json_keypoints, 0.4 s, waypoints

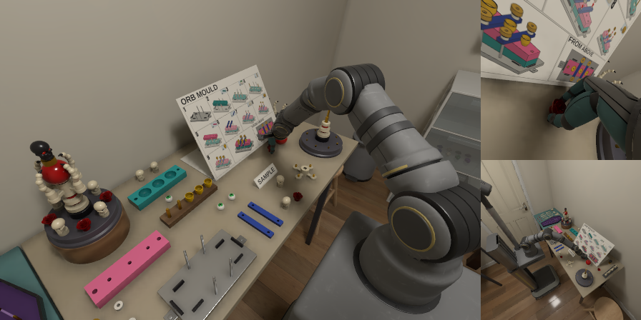R 552 -313 812, 0 0 -100, 71 -70 0, 9, tips 13 23 104, 13 52 105, 6 37 61. Base. Camera 141 362 1400, 50 -59 -64, -76 -65 0
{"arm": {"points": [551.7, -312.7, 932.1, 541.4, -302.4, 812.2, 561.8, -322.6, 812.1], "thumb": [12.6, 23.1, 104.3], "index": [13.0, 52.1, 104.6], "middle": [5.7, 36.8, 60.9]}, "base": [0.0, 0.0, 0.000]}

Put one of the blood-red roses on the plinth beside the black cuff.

{"arm": {"points": [548.6, -317.1, 957.4, 541.5, -309.9, 837.4, 555.7, -324.0, 837.4], "thumb": [13.9, 33.6, 101.6], "index": [14.4, 44.0, 102.4], "middle": [5.7, 36.8, 57.1]}, "base": [0.0, -0.1, 0.000]}
